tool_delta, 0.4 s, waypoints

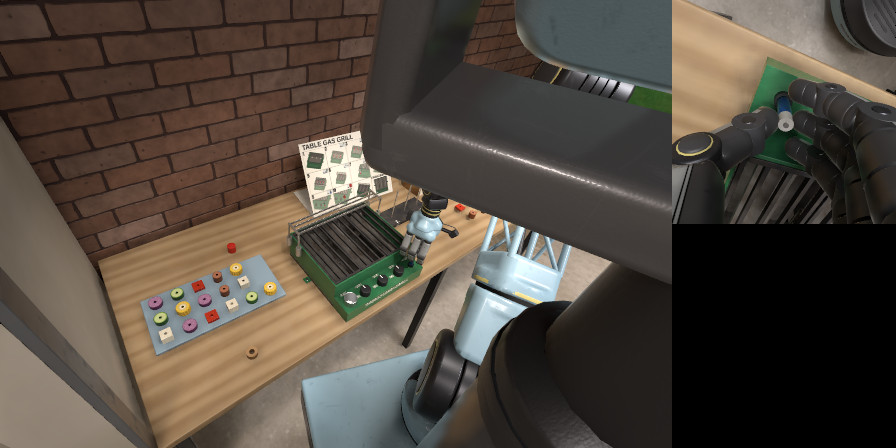R 345 837 781, -3 100 -6, -54 -7 -84, 10, tips 0 -16 176, 30 12 178, 0 17 179, -30 12 178. Base. Camera 947, 6 68 73, 100 -9 0

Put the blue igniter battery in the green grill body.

R500500506500500501490t500506498i500500500m500494498r500500500 B500500500
